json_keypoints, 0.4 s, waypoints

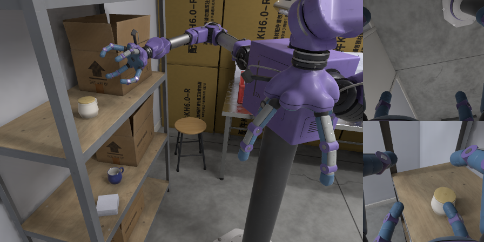R 660 -326 706, 82 56 -14, 33 -65 -68, 115, tips 0 -67 179, 68 0 179, 0 68 179, -68 0 179. L 329 363 694, 0 0 -100, 0 -100 0, 195, tips 0 110 179, 110 0 179, 0 -110 179, -110 0 179. Camera 689 711 1001, -27 -83 -49, -95 31 0
{"right": {"points": [562.2, -392.7, 722.3, 637.9, -281.5, 752.0, 683.0, -370.0, 660.1], "thumb": [0.0, -67.2, 178.7], "index": [67.7, 0.0, 178.5], "middle": [0.0, 67.6, 178.5], "ring": [-67.7, 0.0, 178.5]}, "left": {"points": [328.7, 363.2, 814.4, 328.7, 255.4, 694.5, 328.7, 470.8, 694.3], "thumb": [0.0, 109.8, 178.8], "index": [109.9, 0.0, 178.8], "middle": [0.0, -109.9, 178.8], "ring": [-109.9, 0.0, 178.8]}}

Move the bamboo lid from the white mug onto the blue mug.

{"right": {"points": [565.5, -383.9, 668.0, 669.0, -316.7, 729.4, 692.9, -386.2, 615.4], "thumb": [0.0, -67.5, 178.7], "index": [68.1, 0.0, 178.6], "middle": [0.0, 68.0, 178.6], "ring": [-68.1, 0.0, 178.6]}, "left": {"points": [328.5, 363.5, 814.3, 328.5, 255.8, 694.3, 328.5, 471.2, 694.3]}}
